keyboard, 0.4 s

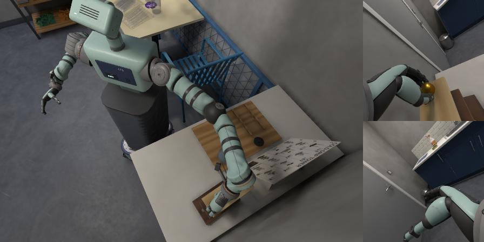R -681 918 571, 49 10 -87, -85 28 -44, 81, tips 13 -10 103, 18 89 104, 3 90 105. L 143 813 76, 0 100 0, 58 0 81, 22, tips 13 -22 104, 20 -58 105, 5 -56 104. Base. Camera 1115, 2 88 48, 100 -3 0

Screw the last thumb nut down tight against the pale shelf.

R> d1 w1 L> a1 w2 q46 z3 thumb -1 3 1 index 0 -2 0 middle 0 -2 0
